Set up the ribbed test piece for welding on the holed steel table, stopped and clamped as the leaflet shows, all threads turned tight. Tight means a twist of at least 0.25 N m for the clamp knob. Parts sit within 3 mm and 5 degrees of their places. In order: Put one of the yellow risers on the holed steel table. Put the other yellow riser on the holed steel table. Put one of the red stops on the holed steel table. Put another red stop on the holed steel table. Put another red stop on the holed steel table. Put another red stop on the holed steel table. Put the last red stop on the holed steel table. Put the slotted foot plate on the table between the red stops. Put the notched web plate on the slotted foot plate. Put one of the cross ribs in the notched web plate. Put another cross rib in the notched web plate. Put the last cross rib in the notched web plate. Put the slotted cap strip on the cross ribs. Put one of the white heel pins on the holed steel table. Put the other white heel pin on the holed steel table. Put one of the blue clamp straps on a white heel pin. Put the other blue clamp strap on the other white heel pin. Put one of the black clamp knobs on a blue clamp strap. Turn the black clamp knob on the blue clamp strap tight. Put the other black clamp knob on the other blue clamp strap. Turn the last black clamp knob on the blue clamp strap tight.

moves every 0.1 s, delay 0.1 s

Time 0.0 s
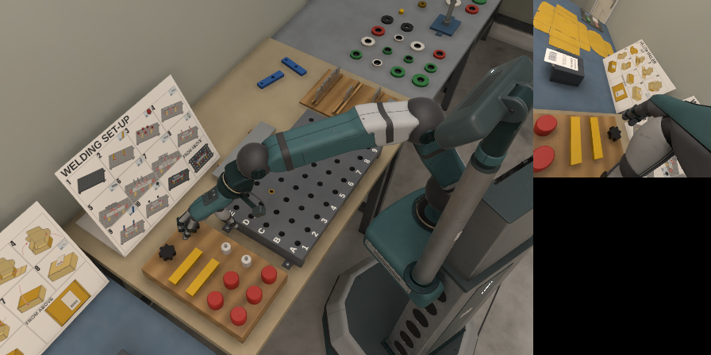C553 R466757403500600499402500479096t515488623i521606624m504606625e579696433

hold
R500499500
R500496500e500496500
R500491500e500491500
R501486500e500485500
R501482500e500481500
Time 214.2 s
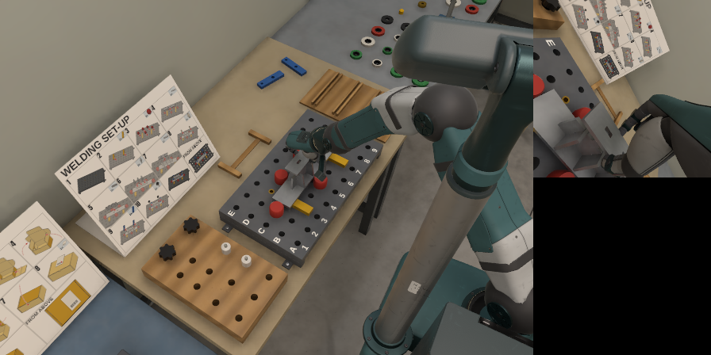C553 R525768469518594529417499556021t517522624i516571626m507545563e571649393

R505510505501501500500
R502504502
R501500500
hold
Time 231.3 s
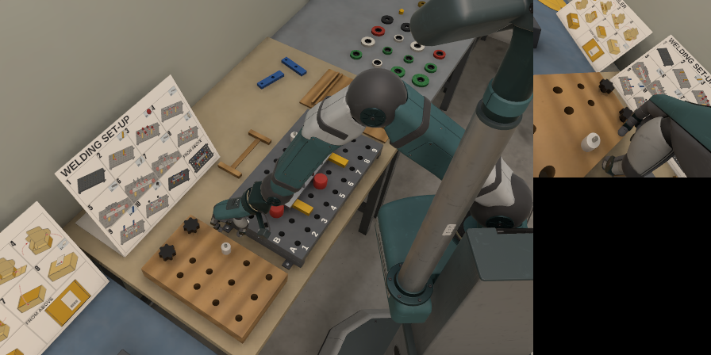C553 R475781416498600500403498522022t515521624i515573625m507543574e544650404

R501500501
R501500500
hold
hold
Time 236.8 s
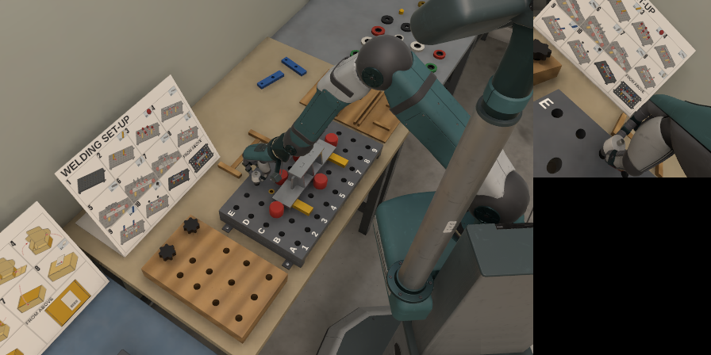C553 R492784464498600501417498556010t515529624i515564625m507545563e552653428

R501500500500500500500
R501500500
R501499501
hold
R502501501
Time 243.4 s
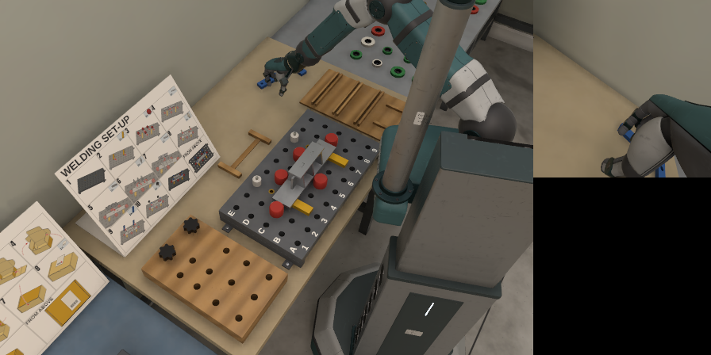C553 R509784556499600501434498576025t515519625i515575625m506544574e568663493

R499499497 B515498489
hold
hold
hold
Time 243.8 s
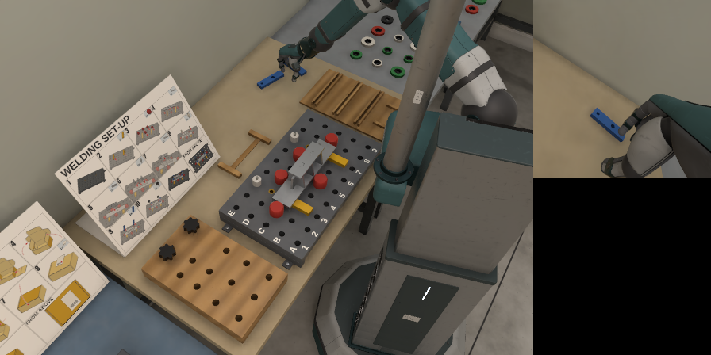C553 R516784567499600501438498578025t515519625i515575625m506544574e573663503

hold
hold
hold
hold
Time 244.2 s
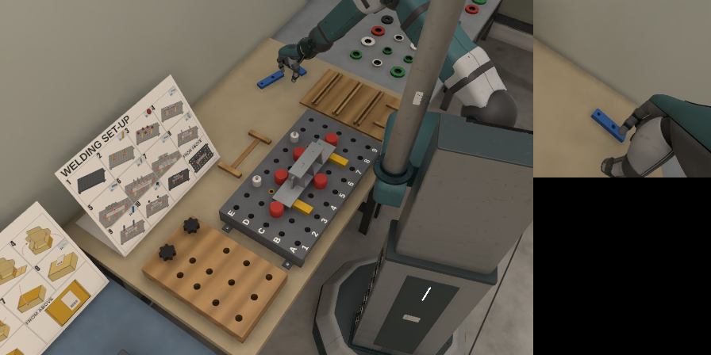C553 R516784567499600501438498578025t515519625i515575625m506544574e573663503

hold
R488502511500499500500 B500500500
R475504522
R467505529501498500500
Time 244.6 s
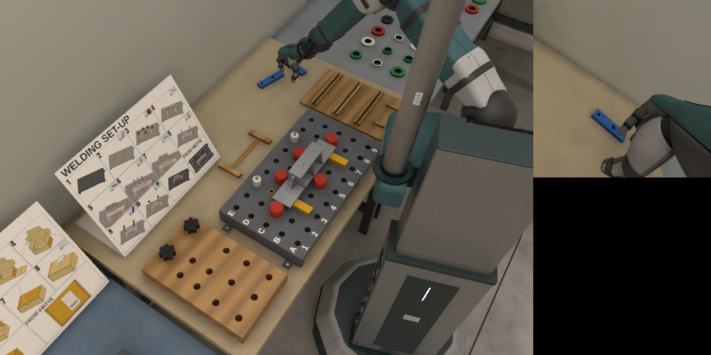C553 R515784569499600501438498578025t515519625i515575625m506544574e572665503

R467505529
R474503524
R481502517
R490501509
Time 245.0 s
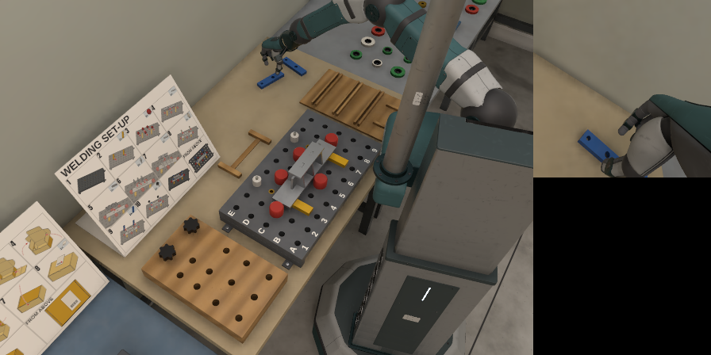C553 R501786581499600502436498577025t515519625i515575625m506544574e567681507

hold
R500499500501500500500
hold
R500500500
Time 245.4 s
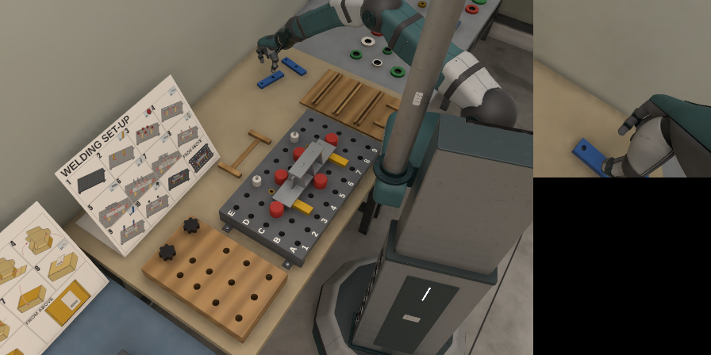C553 R500787582499600502436498577025t515519625i515575625m506544574e567682507

R500505500500500500500e500505500
R501513500e500514500
R501521500e500521500
R500522500e500522500
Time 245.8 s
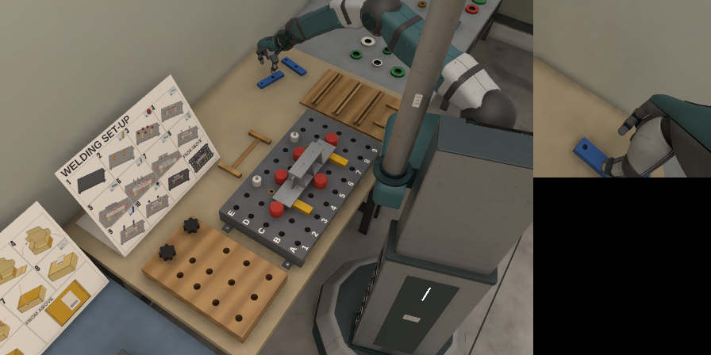C553 R500790582499600502436497577025t515519625i515575625m506544574e567687507

R500518500e500518500
R500510500e500511500
hold
hold
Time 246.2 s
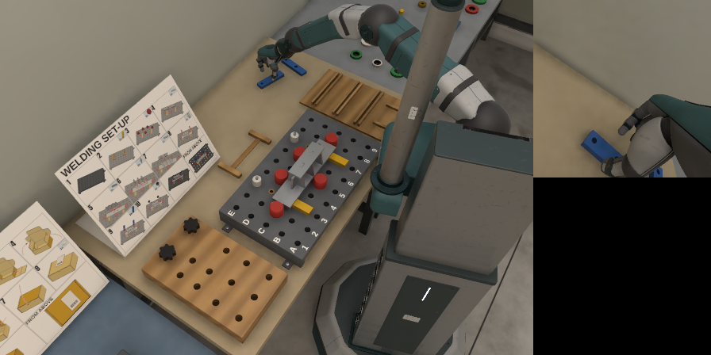C553 R499796582499600502436497577025t515519625i515575625m506544574e567692507

hold
hold
R500504500
R500508499
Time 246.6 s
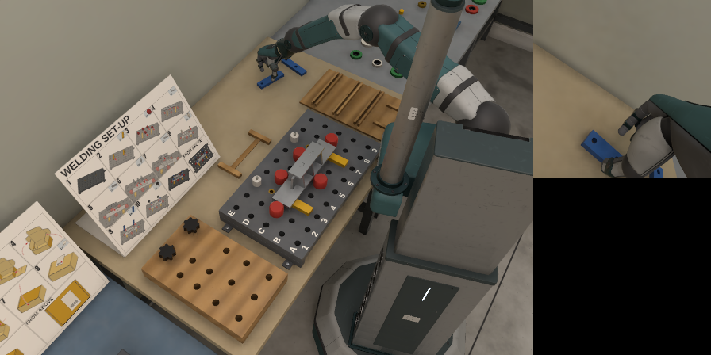C553 R499796582499600502436497577025t515519625i515575625m506544574e567692507

R500513499
R500516499
R500517499
R500514499
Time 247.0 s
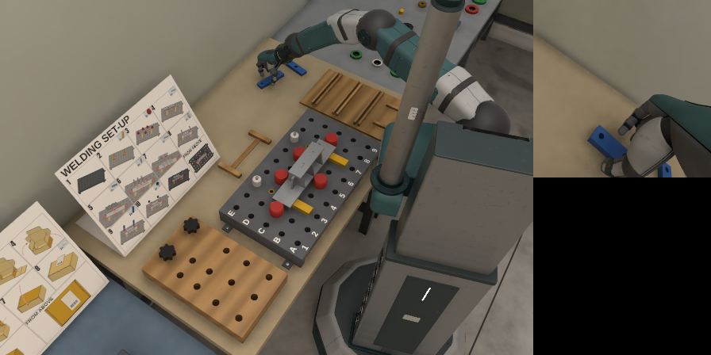C553 R499803582499600502436497577025t515519625i515575625m506544574e566697508

R501508499
R501506499
Rt501506500i500495500
hold
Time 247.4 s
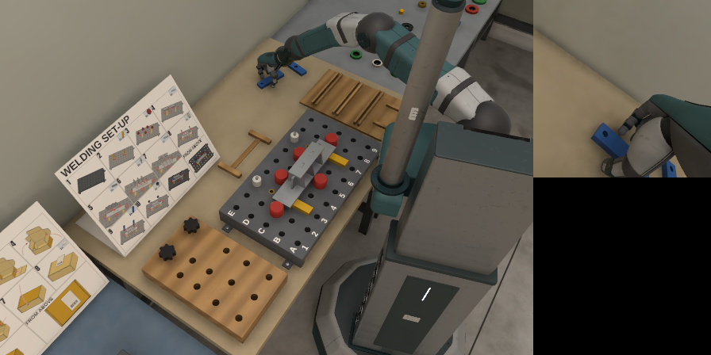C553 R499804582499600502436498577025t515519625i515574625m506544574e566698508

hold
Rt501506500i500495500
Rt501507500i500495500
Ri500495500
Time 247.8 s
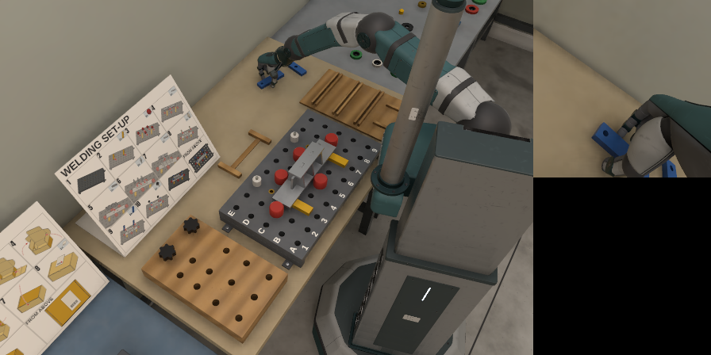C553 R500804581499600502436498577021t514520625i515568625m506544574e566698508

Rt501508499i499500500
R500506501t501509499i500501500
hold
hold
Rt501509499
Rt501510499
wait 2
Rt501510499
hold
Rt501508499
Rt501513497i500492498m500500499
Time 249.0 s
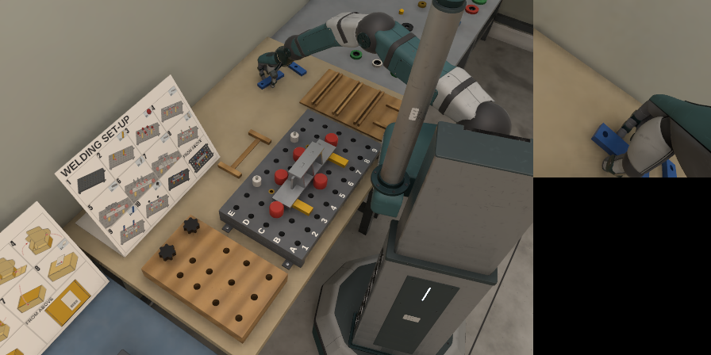C553 R500804581499600501436498577020t514521626i515568626m506544574e566698508

Rt502523494i502483495m500500497
Rt504532490i504474491
Rt504531489i504477490m500500497
Rm500500497
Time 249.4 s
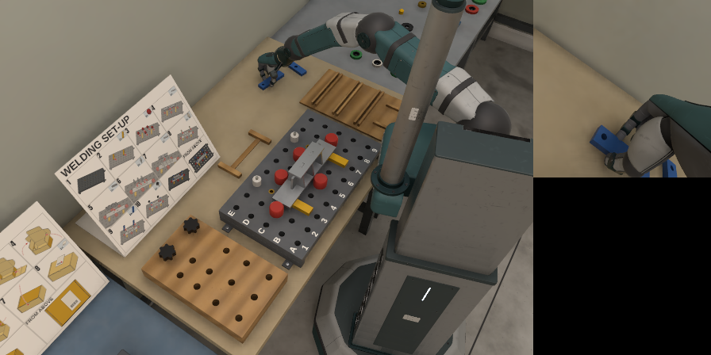C553 R500804581499600501436498577011t515526624i516561624m506544571e566698508

R500502501i503478491m500500497
R500497501m500500497
R500487501m500500497
R501475501
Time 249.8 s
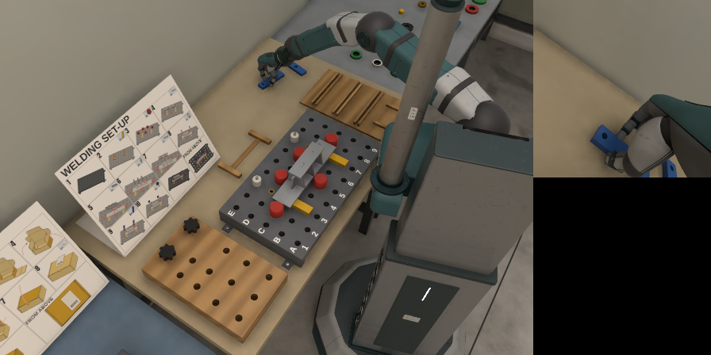C553 R500803581499600501436498576010t515528624i515562624m506544568e566697508

R508470497t503528490i504476490m500500497
R518471492500501500500
R529477488500502500500m500500497
R536485485500503500500
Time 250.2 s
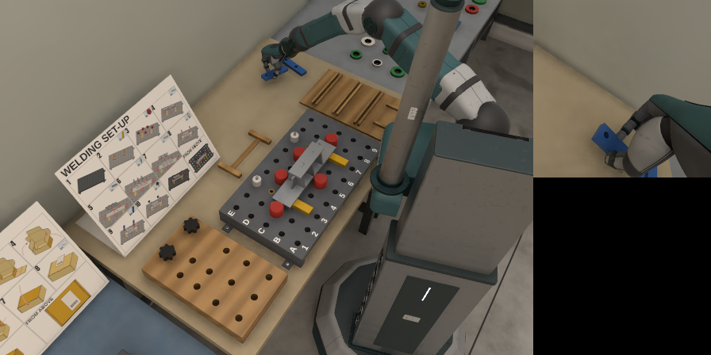C553 R506791579498600503437497577010t515528624i515563625m507544565e570682505

R540491483500503500500
R540494483500504500500m500501499
R541494484499504499500
R541494483499504499500
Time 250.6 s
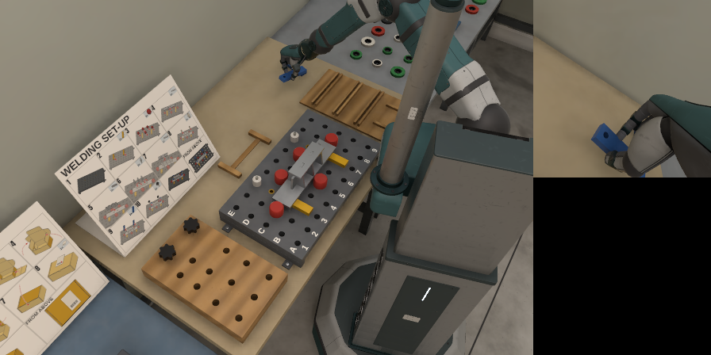C553 R522788572498600503441497581011t515528624i516563625m507545563e577669503

R540493483500504499500
R540493483500504500500
R540494484500504499500
R541494484499505499500
